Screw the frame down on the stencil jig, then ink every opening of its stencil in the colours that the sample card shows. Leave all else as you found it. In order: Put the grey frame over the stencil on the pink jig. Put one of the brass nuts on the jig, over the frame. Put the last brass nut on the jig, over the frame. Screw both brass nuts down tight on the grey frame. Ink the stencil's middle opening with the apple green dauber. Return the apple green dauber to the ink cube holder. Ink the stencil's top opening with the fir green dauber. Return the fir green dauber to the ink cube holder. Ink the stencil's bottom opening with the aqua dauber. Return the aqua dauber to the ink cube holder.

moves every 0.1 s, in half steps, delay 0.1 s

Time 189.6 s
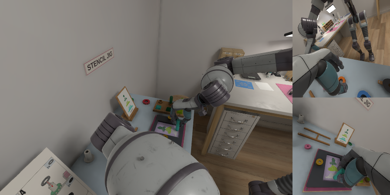C535 R547630389499600504424497564009t521543652i533574654m508571653e628589467 L511622321500600500415500448050t521477653i534407655m509406654e557548230

R500514500
R501512502
R500508500
R500504500
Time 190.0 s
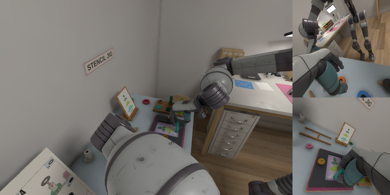C535 R546632388499600504424497564009t521543652i533574654m508571653e627590466 L511622321500600500415500448050t521477653i534407655m509406654e557548230

R500500500
R500496500
R500500500
R500506500
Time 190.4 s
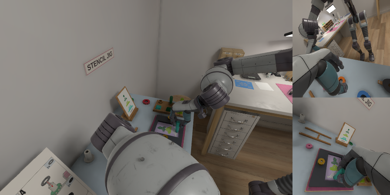C535 R546632388499600504424497564009t521543652i533574654m508571653e627590466 L511623321500600500415500448050t521477653i534407655m509406654e557548230

hold
hold
R500496500
R498482501
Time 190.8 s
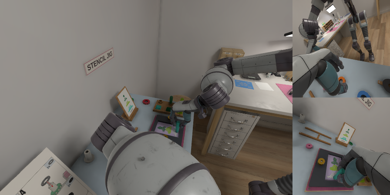C535 R547632388498600504424496564009t521543652i533574654m508571653e628590466 L511622321500600500415500448050t521477653i534407655m509406654e557548230

R496460505
R493444516e492470511
R481452545e509462525
R469472575e528462537
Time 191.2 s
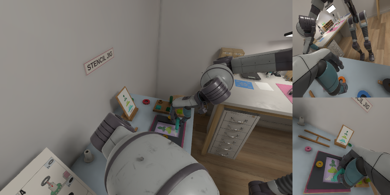C535 R546625389498600504424497564009t521543652i533574654m508571653e626587467 L511622321500600500415500448050t521477653i534407655m509406654e557548230

R462492592e540466539
R460502596e542470538
R459500594e542470534
R460504593e537474530
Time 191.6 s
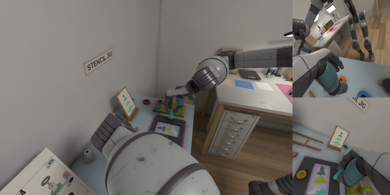C535 R539621406499600504424497564009t521543652i533574654m508571653e633580475 L511622321500600500415500448050t521477653i534407655m509406654e557548230

R460500593e535474526
R461504595e532478524
R461504595e527480519
R463508589e525484516
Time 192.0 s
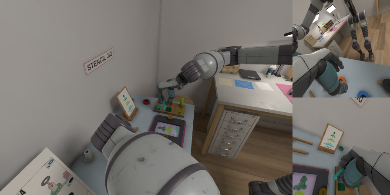C535 R531622425499600504423497564009t521543652i533574654m508571653e640574480 L511622321500600500415500448050t521477653i534407655m509406654e557548230

R473522563e516494507
R487534535
R497534511
R498518501t501520493i497483493m500495498
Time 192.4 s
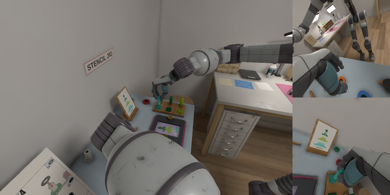C535 R525626439499600503424497564009t521543652i533574654m508571653e644573482 L511623321500600500415500448050t521477653i534407655m509406654e557548230

R499512498
R502512499
R500508500
hold
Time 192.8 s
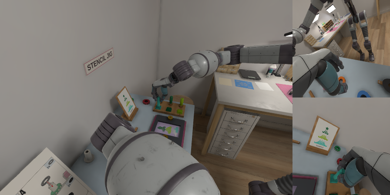C535 R525629439499600504424497564009t520543652i533573654m508571653e644574482 L511622321500600500415500448050t521477653i534407655m509406654e557548230

R500508500
hold
R500502500
R500498500
R500492500
